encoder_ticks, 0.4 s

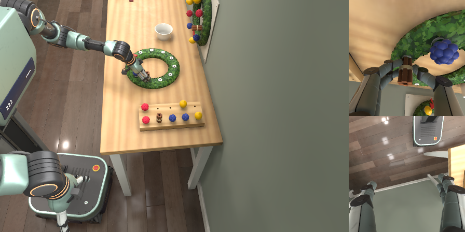R joints -14 144 126 -50 49 118, 397 -331 342, 0 0 -100, 0 100 0, 126, tips 0 -75 146, 12 74 147, -12 74 147. L joints -11 39 109 20 -70 -49, 471 438 68, 45 20 -87, -44 90 -2, 19, tips 0 18 144, 12 -17 146, -12 -18 146. Torso joints 798. Base. Camera 644 -484 1048, 0 57 -82, 99 9 6
1886,3683,3482,1484,2602,3385,126,0,-75,146,12,74,147,-12,74,147,1919,2490,3289,2278,1254,1490,19,0,18,144,12,-17,146,-12,-18,146,798,0,0,2048

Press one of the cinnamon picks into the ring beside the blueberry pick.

1885,3683,3482,1484,2602,3385,126,0,-75,146,12,74,147,-12,74,147,1920,2492,3290,2279,1251,1491,28,0,24,145,12,-22,147,-12,-23,146,798,0,0,2048
